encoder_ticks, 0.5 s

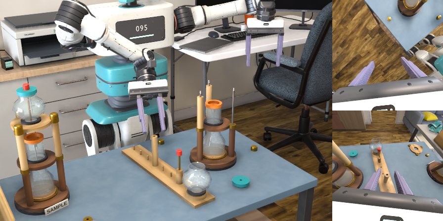R joints 117 18 -127 126 -123 80 132, 485 -134 142, 67 -23 -71, -32 -95 0, 50. L joints 118 71 -98 105 -76 106 2, 400 381 258, 0 0 -100, -55 -83 0, 100. Torso joints 392. Base. Camera 1709 -756 779, -81 44 -39, 49 87 -2
3376,2248,607,3478,650,2959,3555,50,3390,2860,938,3245,1180,3257,2067,100,392,0,0,2048

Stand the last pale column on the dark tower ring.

3320,2231,580,3461,593,2962,3591,50,3390,2861,938,3245,1180,3257,2067,100,392,0,0,2048
